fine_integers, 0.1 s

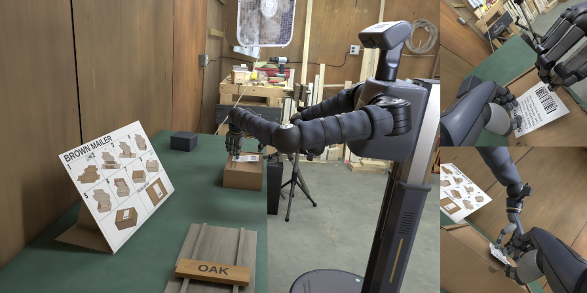R 459 -48 115, 77 -3 -64, 64 10 76, 24, tips 15 27 124, 21 66 125, 4 65 126, -12 66 121, -28 68 109. L 570 -43 94, 0 1 -100, -14 99 1, 19, tips 16 -31 124, 21 -66 125, 4 -65 125, -13 -68 122, -28 -69 109. Base. Camera 416 1315 579, 16 -94 -31, -98 -19 6
45916,-4764,11476,16063,17497,7235,2385,1509,2665,12396,2098,6560,12530,421,6540,12561,-1235,6625,12120,-2783,6787,10940,57027,-4257,9426,-2212,31300,87,1864,1551,-3144,12368,2097,-6550,12492,406,-6465,12455,-1286,-6772,12188,-2791,-6914,10903,0,0,0

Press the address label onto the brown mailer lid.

44438,-5760,11462,16072,17497,7210,2345,1510,2714,12397,2101,6566,12529,424,6532,12564,-1232,6572,12125,-2779,6805,10941,56974,-3820,8256,-2194,31365,399,2046,1551,-2944,12368,2102,-6463,12516,407,-6586,12461,-1287,-6692,12189,-2782,-6901,10901,0,0,0
